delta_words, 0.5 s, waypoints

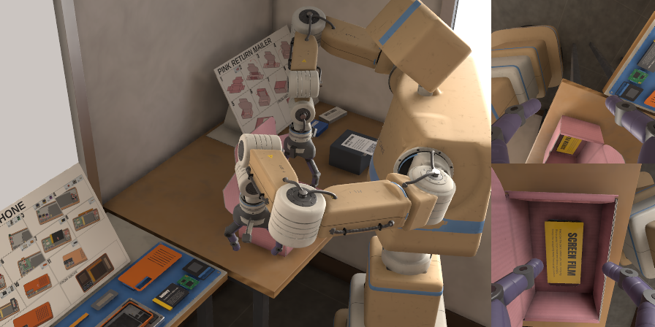R 142 1199 1643, -1 100 0, 83 0 -56, 65, tips 0 -42 147, 0 40 146. L 21 1116 1272, 3 98 17, -99 0 17, 72, tips 0 44 146, 0 -44 146. Base. Camera 2135, 0 57 82, 100 0 0

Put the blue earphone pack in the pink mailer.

R right 82 down 1 away 161 cw 1 tipright 1 open 1i500501500 L away 2 tipaway 0 close 1t500500500i500500500 B500500500
